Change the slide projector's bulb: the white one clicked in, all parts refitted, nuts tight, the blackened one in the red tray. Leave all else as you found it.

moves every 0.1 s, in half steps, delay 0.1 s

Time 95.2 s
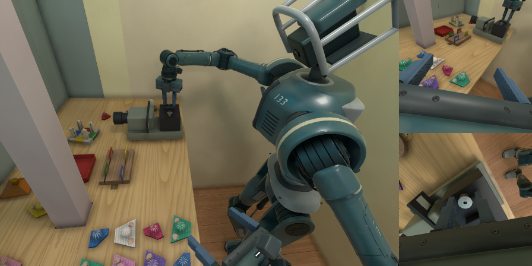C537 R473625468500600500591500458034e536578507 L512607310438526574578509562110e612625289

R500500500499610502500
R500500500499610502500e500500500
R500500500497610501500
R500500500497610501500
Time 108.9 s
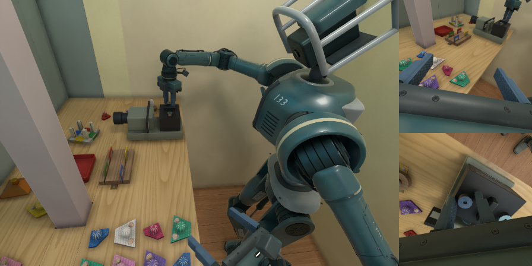C537 R473625468500600500561500421034e536579507 L512607310438526574578509562110e612625289

R500500500499610502500
R500500500499608502500
R501502498497608501500e501498503 Le501500498
R501502498499602502481
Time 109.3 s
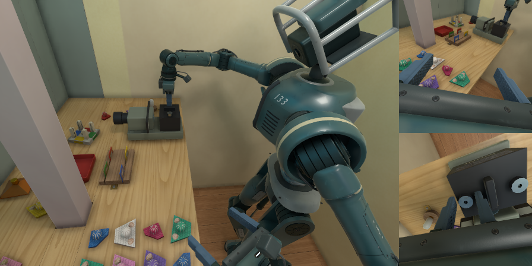C537 R473625468500600500483500401034e536578507 L512607310438526574578509562110e612625289

R500500500499566502500
R500500500499518502500
R500498500500460500500
R500498500501414498500
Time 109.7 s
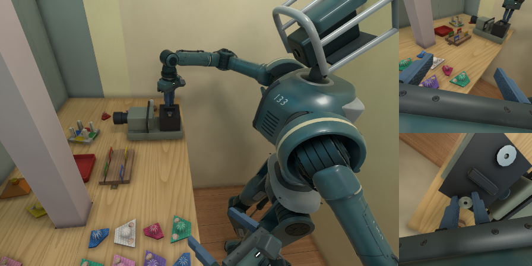C537 R473625468500600500451500413023e536579507 L512607310438526574578509562110e612625289

R500498500501394498500
R500496500501392498490e498490499
R500496500501392498500
R500496500503390499500
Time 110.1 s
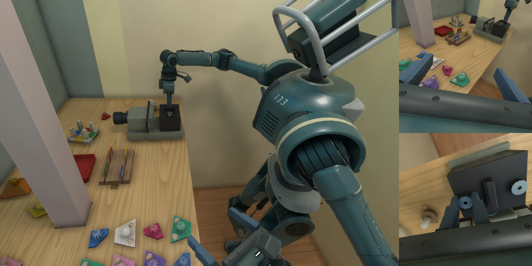C537 R473625468500600500526500404023e537578507 L512607310438526574578509562110e612625289

R500496500503390499500
R500496500503392499500
R500496500501392498500
R500496500501390498500e498490499
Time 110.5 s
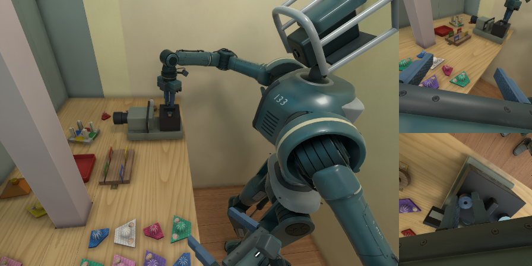C537 R473625468500600500588500453022e536579507 L512607310438526574578509562110e612625289

R500496500503390499500
R500496500503390499500
R501496498503390499500
R503496499503392497500
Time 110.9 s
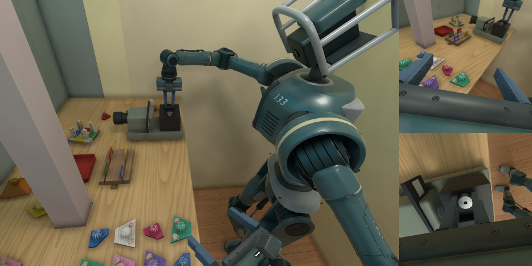C537 R473625468499600499594501533022e537578507 L512607310438526574578509562110e612625289

R503496499503392497500
R502496501503390497500e498492499
R502496501501390498500
R502496501503390497500
